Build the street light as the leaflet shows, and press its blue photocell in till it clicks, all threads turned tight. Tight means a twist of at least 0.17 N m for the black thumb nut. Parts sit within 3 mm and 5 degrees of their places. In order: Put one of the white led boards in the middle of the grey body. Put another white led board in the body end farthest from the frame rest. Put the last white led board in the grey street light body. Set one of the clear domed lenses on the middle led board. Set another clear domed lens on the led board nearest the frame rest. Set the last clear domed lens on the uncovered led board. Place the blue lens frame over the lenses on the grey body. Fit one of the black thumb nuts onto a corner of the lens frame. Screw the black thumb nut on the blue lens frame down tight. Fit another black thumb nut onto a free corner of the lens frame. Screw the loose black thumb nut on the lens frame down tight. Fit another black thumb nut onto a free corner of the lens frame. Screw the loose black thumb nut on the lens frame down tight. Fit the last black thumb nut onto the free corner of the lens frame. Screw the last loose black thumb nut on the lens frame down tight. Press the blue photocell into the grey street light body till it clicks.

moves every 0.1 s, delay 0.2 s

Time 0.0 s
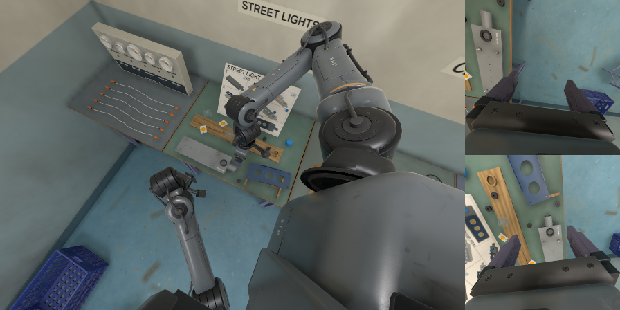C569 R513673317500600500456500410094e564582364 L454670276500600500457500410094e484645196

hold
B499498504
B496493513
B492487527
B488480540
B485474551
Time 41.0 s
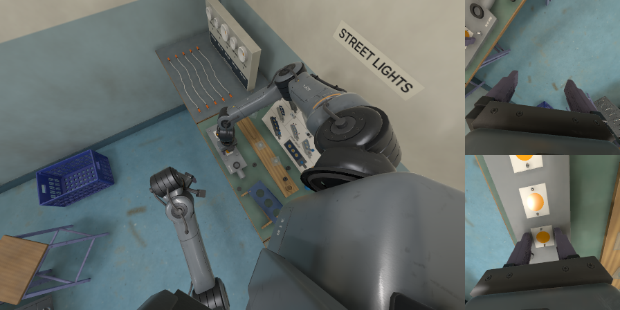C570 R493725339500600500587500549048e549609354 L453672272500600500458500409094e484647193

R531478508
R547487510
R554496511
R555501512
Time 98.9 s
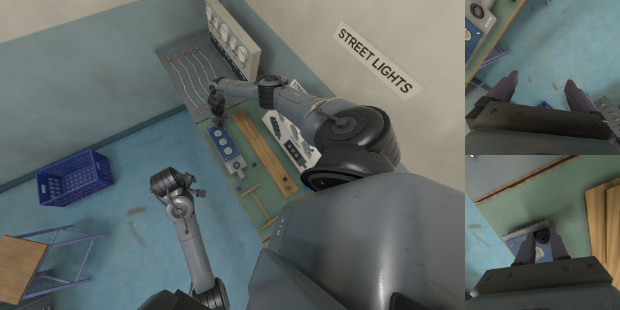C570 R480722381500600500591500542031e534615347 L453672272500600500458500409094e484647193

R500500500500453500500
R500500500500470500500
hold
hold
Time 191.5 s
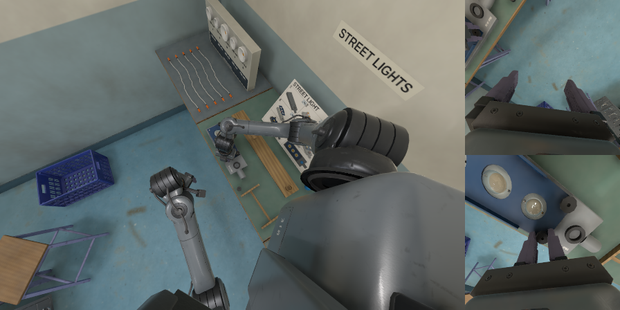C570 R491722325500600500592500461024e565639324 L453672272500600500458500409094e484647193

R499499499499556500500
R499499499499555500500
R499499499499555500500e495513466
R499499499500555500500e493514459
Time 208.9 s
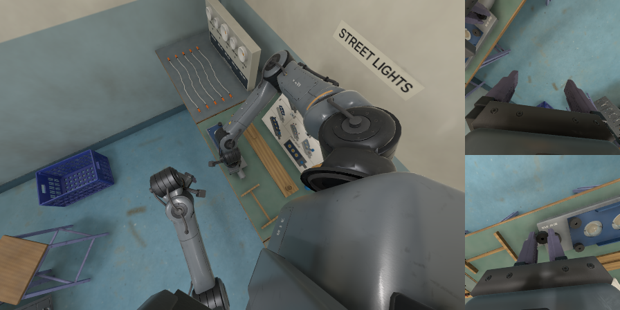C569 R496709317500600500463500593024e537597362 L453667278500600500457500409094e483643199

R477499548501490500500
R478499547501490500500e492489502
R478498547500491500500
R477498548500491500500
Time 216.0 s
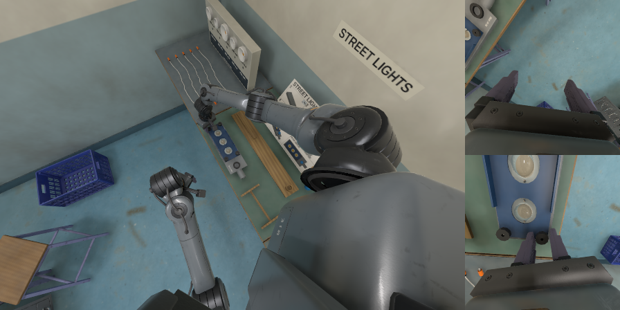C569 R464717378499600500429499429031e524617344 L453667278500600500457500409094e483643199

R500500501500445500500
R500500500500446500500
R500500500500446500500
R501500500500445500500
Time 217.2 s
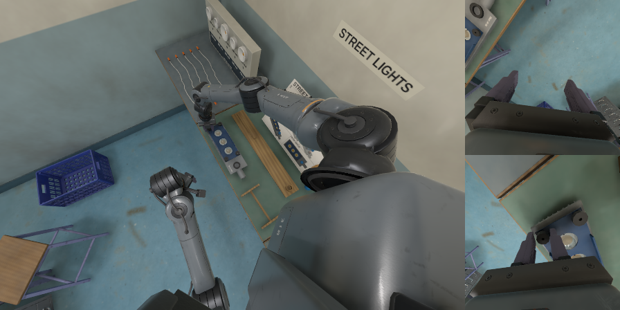C569 R464717379500600500597500525031e518608349 L453667278500600500457500409094e483643199

R499500500500446500500
R501499500501446500500
R501500500500445500500
R500500500500445500500
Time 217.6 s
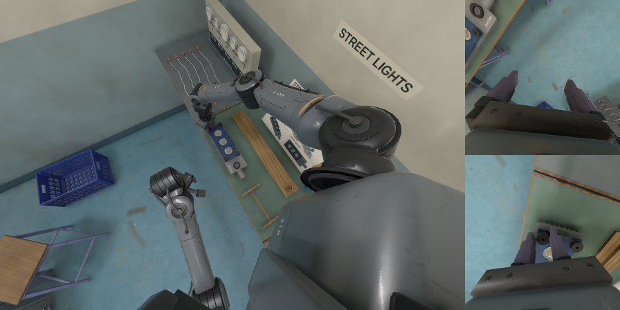C569 R464717379500600500556500583031e516603351 L453667278500600500457500409094e483643199

R499500500500446501500
R500500500500446500500
R501500500500449500500
R499500500500468500500
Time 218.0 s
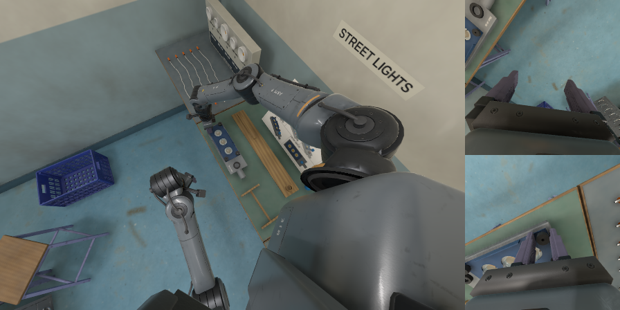C569 R464717378500600500476500597031e515599352 L453667278500600500457500409094e483643199

hold
R500500500
hold
R500500500500500500489
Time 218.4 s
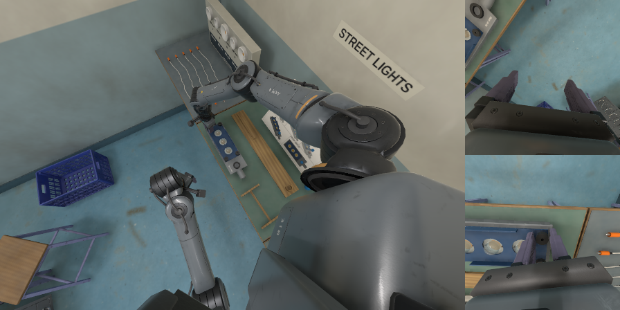C569 R464717379500600500433500574031e513597352 L453667278500600500457500409094e483643199

R500500500
R500500500500501500500
R500500500500503500500
R500500500500507500500
R500500500500525500500
R500500500500545500494
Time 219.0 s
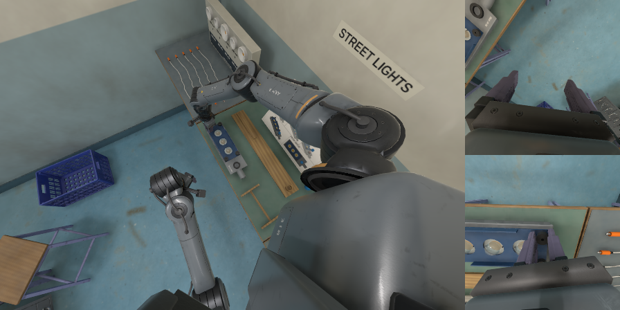C569 R464717378500600500434500575024e513597352 L453667278500600500457500409094e483643199

R500500500500553500500
R500500500500554500500
R500500500500555500500
R500500500500555500500
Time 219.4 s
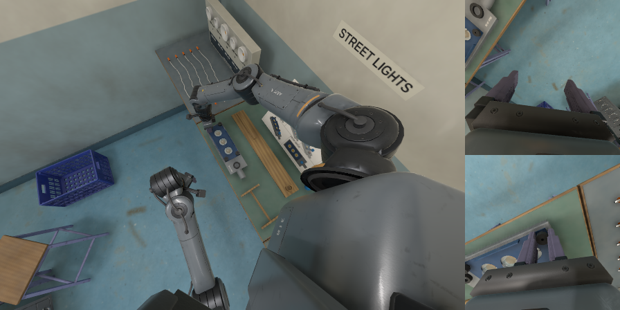C569 R464717379500600500485500599024e515600352 L453667278500600500457500409094e483643199

R500500499500554500500
R500500499500554500500
R500500499500555500500
R500500499500555500500
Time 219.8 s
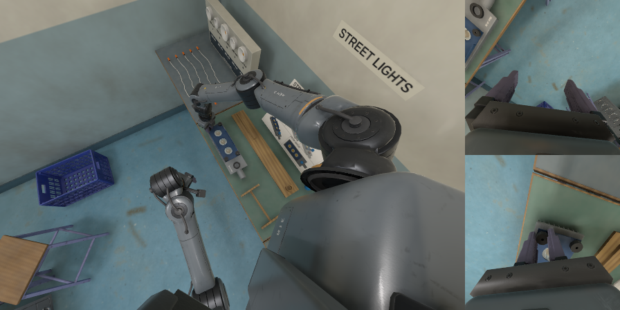C569 R464717379500600500563500577024e517604351 L453667278500600500457500409094e483643199

R500500499500555500500
R500500499500554500500
R499500499499554500500
R499499499499555500500
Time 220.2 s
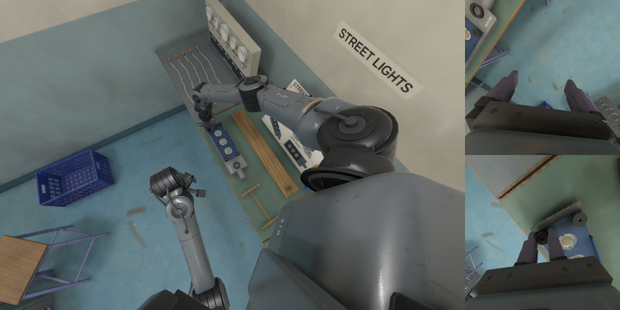C569 R464717379500600500600500505024e519607349 L453667278500600500457500409094e483643199

R499499499500555500500
R499499499500554500500
R499499499500554500500
R499499499500555500500
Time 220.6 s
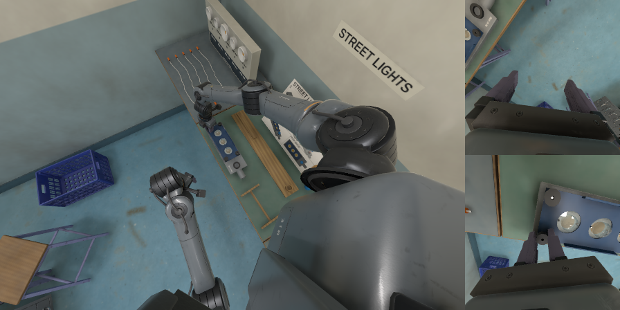C569 R464717379500600500571500429024e520611348 L453667278500600500457500409094e483643199

R499499500500555501500
R499499500500555501500
R499499500500554500500
R499499500500554500500
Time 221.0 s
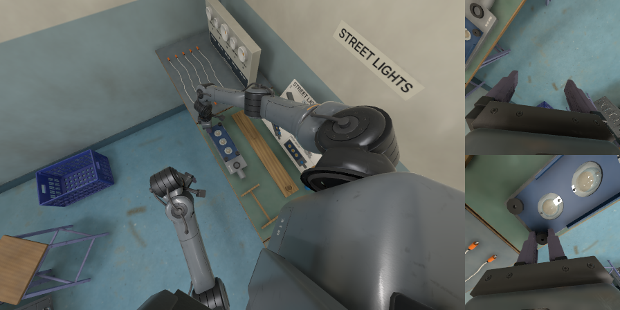C569 R464717378500600500506500400024e522614346 L453667278500600500457500409094e483643199

R499499500500555501500
R499499501500555501500
R499499501500554500500
R499499501500554500500
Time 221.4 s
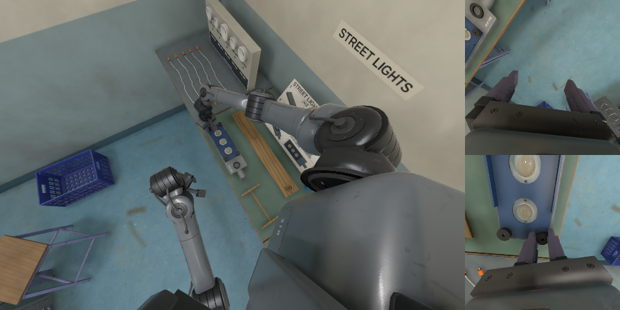C569 R464717378500600500423500436024e524618344 L453667278500600500457500409094e483643199

R499499501500555501500
R500499501500551501500e504507494
R500499501500531500500
R500499501500511500500
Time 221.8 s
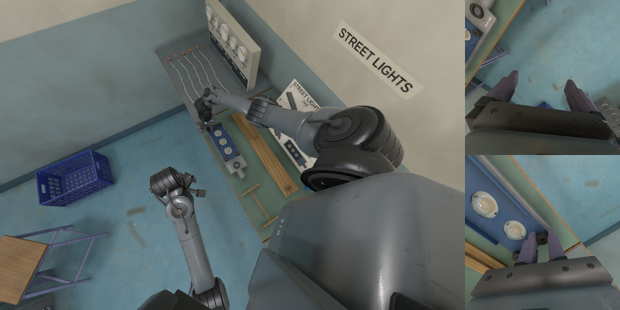C569 R464717378500600500400500503024e525622340 L453667278500600500457500409094e483643199

hold
hold
hold
hold
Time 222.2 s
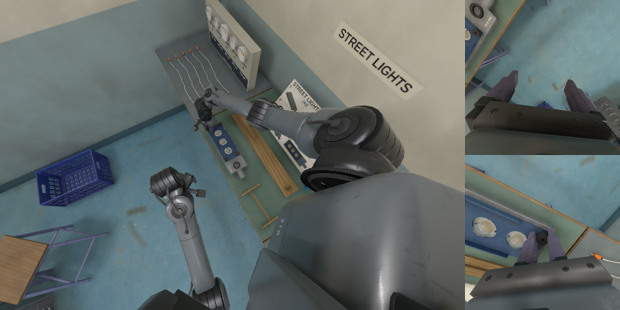C570 R464723372500600500409500541024e526627334 L453672272500600500458500409094e484647193

hold
R500498502
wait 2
R500498502500500500510
R500498502500499500507
R500498502500498500500
R500498502500493500500
R500498502500474501500
R500500499500455500500
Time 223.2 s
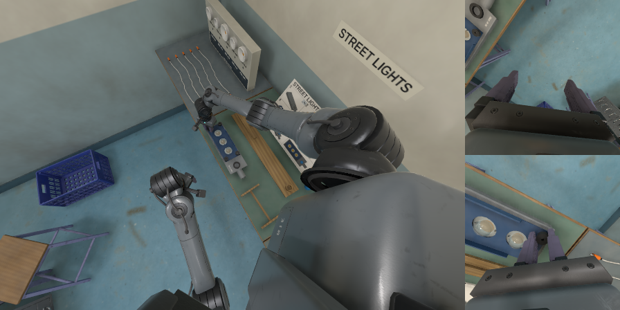C570 R464722372500600500408500540025e526627334 L453672272500600500458500409094e484647193

R500501499500447500500
R500500500500446500500
R501500500500446500500
R500500499500445500500
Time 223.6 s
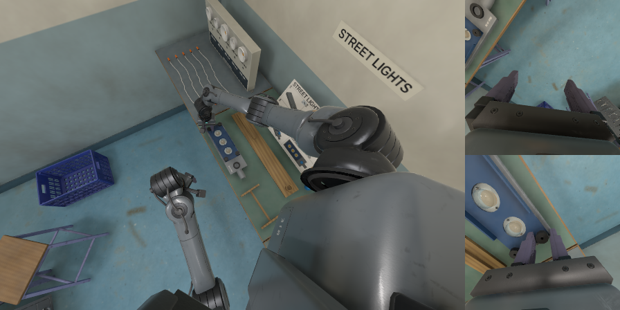C570 R464722373500600500401500483031e525624336 L453672272500600500458500409094e484647193

R499500500500445500500
R500500500500445500500
R500499500500445500500
R500500500500446500500
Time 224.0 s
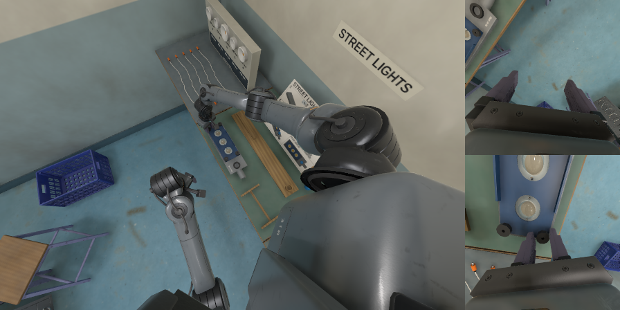C570 R464722373500600500446500416031e523621339 L453672272500600500458500409094e484647193

R500500500500446500500
R500500500500445500500
R500500500500445500500
R500500500500446500500
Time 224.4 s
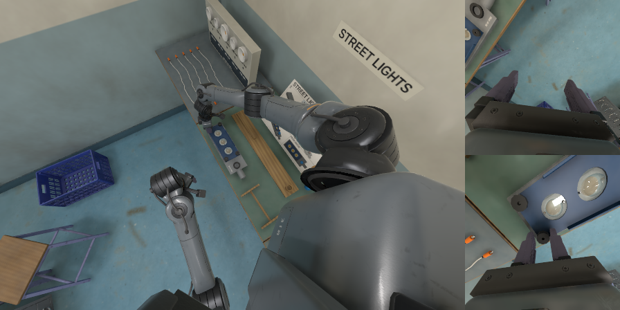C570 R464722373500600500526500403031e521617341 L453672272500600500458500409094e484647193

R500500500500446500500
R500499500500445500500
R500499500500445500500
R500500500500445500500
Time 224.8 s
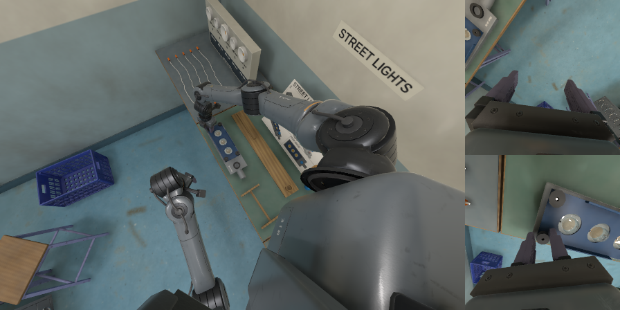C570 R464722373500600500589500454031e519614342 L453672272500600500458500409094e484647193

R500500500500446501500
R500500500500446501500
R500500500501445500500
R499500500500445500500
